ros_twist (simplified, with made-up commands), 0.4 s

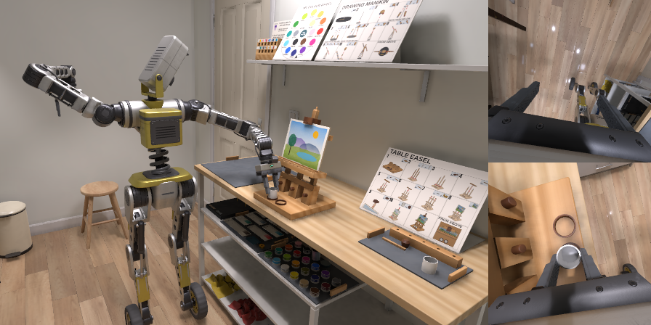R -465 -354 70, -35 0 -94, 0 100 0, 39. L 382 315 329, 0 0 -100, 0 -100 0, 110. Base. Camera -1545 504 612, 80 -52 -29, -54 -84 3

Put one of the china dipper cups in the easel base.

right_twist: {linear: {x: 0.001, y: 0.001, z: -0.014}, angular: {x: 0.00, y: 0.00, z: 0.00}}
right_gripper: {position: 0.034}
left_twist: {linear: {x: 0.000, y: 0.000, z: 0.000}, angular: {x: 0.00, y: 0.00, z: 0.00}}
left_gripper: {position: 0.110}
cmd_vel: {linear: {x: 0.000, y: 0.000}, angular: {z: 0.000}}
